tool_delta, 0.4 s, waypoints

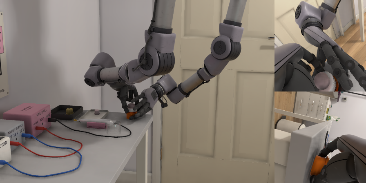R -27 439 1467, -89 43 -14, 14 -4 -99, 68, tips 19 36 125, 24 86 126, 5 153 102, -20 145 97, -43 116 92. L -25 415 1457, 17 98 -12, -58 0 -82, 23, tips 14 -20 124, 23 -70 125, 5 -44 63, -12 -42 56, -28 -39 51. Base. Camera 455, 0 23 97, 100 0 0

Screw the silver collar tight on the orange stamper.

R502501500500500499486t503519494i498481498m500499501r500500500l500501499 L500498504493500530485t504467490i498528490m500500500r500500500l500500500 B500500500
